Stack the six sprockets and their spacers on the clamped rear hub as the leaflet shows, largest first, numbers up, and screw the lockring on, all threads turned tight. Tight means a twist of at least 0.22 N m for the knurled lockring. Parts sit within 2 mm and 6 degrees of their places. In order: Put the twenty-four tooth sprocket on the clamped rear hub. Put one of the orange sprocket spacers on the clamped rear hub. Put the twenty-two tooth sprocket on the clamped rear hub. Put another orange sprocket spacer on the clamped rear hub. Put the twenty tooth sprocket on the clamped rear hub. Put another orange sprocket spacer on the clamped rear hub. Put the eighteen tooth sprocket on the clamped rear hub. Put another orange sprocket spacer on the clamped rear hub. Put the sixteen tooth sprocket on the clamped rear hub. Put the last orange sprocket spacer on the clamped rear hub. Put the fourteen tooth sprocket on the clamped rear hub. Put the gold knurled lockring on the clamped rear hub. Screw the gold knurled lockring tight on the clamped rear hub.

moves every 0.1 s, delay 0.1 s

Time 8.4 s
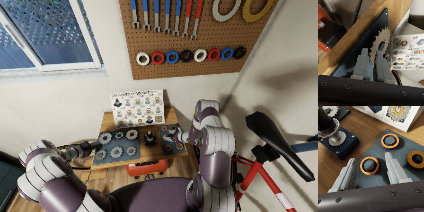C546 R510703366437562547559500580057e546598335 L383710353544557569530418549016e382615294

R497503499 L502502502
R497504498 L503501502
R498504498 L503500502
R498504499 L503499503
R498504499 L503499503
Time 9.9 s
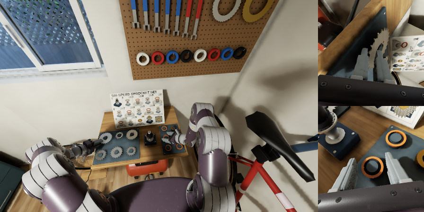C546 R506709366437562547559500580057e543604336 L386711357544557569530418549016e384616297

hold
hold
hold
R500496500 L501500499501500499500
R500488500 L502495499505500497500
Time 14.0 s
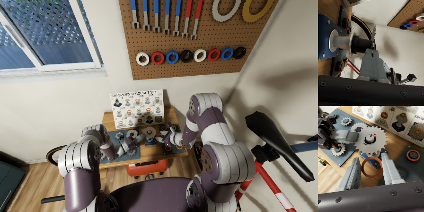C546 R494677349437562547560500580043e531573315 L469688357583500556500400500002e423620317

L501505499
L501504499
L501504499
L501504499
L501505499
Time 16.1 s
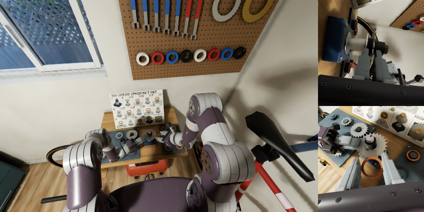C546 R494677349437562547560500580043e531573315 L469696356583500556500400500013e422628317

R488502507 L479496492509507506500
R488502508 L480494498514511511500
R487502509 L483493505519513514500
R486503510 L486493508521515515500
R487503510 L487493509522515516500
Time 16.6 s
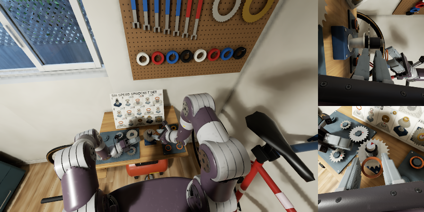C546 R487679354437562547560500580043e526575317 L459694354589502545512403480013e413626314

R487503509 L486494509522515516500
R486503509 L486495509521515516500
R486503509 L486497509521515515540
R488502507 L485500510522515515540
R490501507 L485503510522514516540
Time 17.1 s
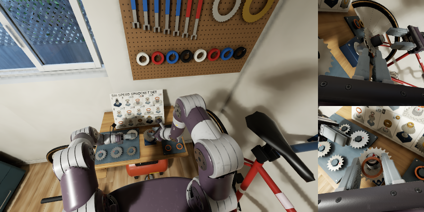C546 R479682360437562547560500580043e520578319 L451692359596516521526426438017e410623316

R491502506 L485504510521514516540
R494501504 L485505511521515516537
R497500502 L485507511521515516500
L485510512522514516500
L487516513522514515500
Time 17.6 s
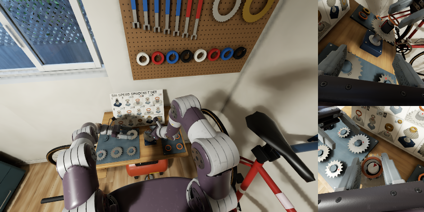C546 R475683363437562547560500580043e517580319 L442695366592538505519465408094e410625318

L490521512519513514500
L493523510515510512500
R501499499e505505491 L497518507510507508500
Re505505491 L499509503505503504500
Re505505491
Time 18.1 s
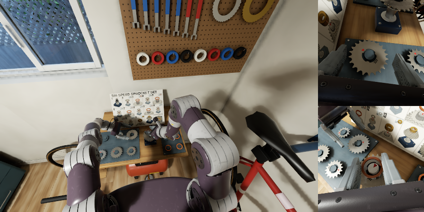C546 R475683363437562547560500580043e517580319 L437705372583556501502499400094e412633319

Re505505491
Re505505491
Re505505491
hold
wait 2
R502501499 L502500499
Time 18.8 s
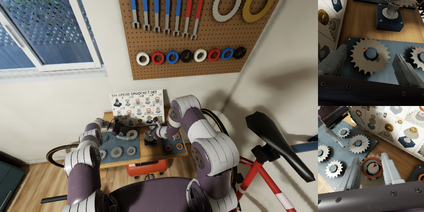C546 R475683363437562547560500580043e517580319 L437706372582557501502500400094e412634319

R502503499 L503502498
R502504499 L503503498
R502504500 L502503498
R501504499 L502502499
R501504499 L503502498
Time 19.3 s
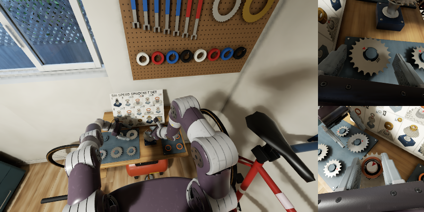C546 R476685363437562547560500580043e517582320 L438708372582557501502500400094e412635319

R501504499 L504502498
R501505499 L505502499
R501505499 L505502499
R501504499 L505501499
R501504499 L505500499
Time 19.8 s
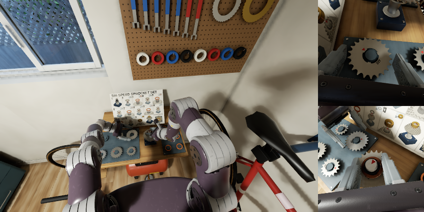C546 R476688363437562547560500580043e517584321 L439710372582557501502500400094e413636319

R501504499 L505499499
R501504499 L505499499
R501504499 L505499499
R501504499 L505499499
R501504499 L505499499
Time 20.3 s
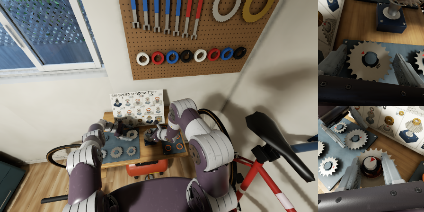C546 R476691363437562547560500580043e517587323 L442710372582557501502500400094e414635319

R501504499
R501504499
R501503499
L501499499
hold
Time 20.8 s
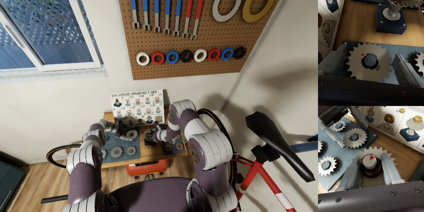C546 R476692364437562547560500580043e516589324 L443710372582557501502500400094e415635320

hold
R501500499500500500514 L501499499500499500491
R502498498
R509492493e506493494
R517485489e514487487 L501497498500499500500
R527483491e524487486 L501488498500496500500
